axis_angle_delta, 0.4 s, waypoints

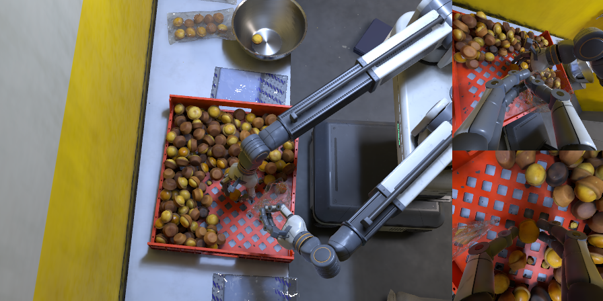R 639 302 54, 19 31 -93, 86 -50 1, 29, tips 0 -23 146, 12 22 147, -12 24 147. L 549 389 220, 56 -62 -55, -36 -78 52, 0, tips 0 3 146, 12 -4 148, -12 -4 148. Camera 661 725 1664, 1 -33 -94, -100 -5 1

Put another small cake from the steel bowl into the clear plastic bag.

right position: -1.7 -5.0 15.3; rotation: -0.12 -0.04 0.99 15.0; gripper: 2.8; thumb: 0.0 0.0 0.0; index: 0.0 -0.1 0.0; middle: 0.0 -0.1 0.0
left thumb: 0.0 -1.0 -0.5; index: 0.0 1.0 -0.5; middle: 0.0 1.0 -0.5
